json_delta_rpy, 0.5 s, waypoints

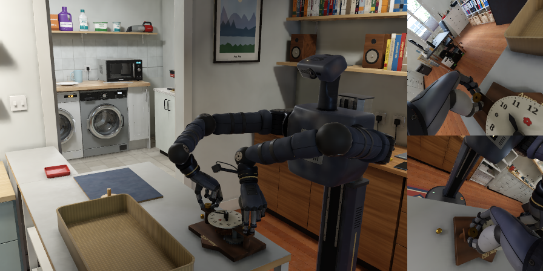R 520 -105 90, 0 -1 -100, -85 53 -1, 21, tips 14 28 124, 24 64 126, 6 63 125, -10 43 56, -22 42 51. L 511 100 92, 0 0 -100, -43 -90 0, 21, tips 16 -27 125, 24 -63 125, 6 -64 125, -10 -43 56, -22 -42 51. Base. Camera 1220 914 666, -54 -81 -25, -83 55 1

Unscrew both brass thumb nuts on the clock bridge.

{"right": {"position": {"x": -0.1, "y": -0.1, "z": 0.5}, "rotation": {"roll": 0.3, "pitch": 0.0, "yaw": -60.9}, "grip": 0.30, "thumb": {"thumb_x": 0.2, "thumb_y": -2.0, "thumb_z": 0.0}, "index": {"index_x": 0.0, "index_y": 5.4, "index_z": 0.0}, "middle": {"middle_x": 0.0, "middle_y": 5.0, "middle_z": 0.1}, "ring": {"ring_x": 0.0, "ring_y": -2.0, "ring_z": 2.0}, "little": {"little_x": 0.5, "little_y": -0.5, "little_z": 0.3}}, "left": {"position": {"x": -0.7, "y": 0.0, "z": -0.3}, "rotation": {"roll": 0.1, "pitch": 0.2, "yaw": -61.5}, "grip": 0.33, "thumb": {"thumb_x": -1.3, "thumb_y": 4.5, "thumb_z": -1.0}, "index": {"index_x": 0.0, "index_y": -5.9, "index_z": 0.0}, "middle": {"middle_x": 0.0, "middle_y": -5.6, "middle_z": -0.1}, "ring": {"ring_x": 0.1, "ring_y": 2.8, "ring_z": 6.3}, "little": {"little_x": 0.4, "little_y": 1.6, "little_z": 4.9}}}
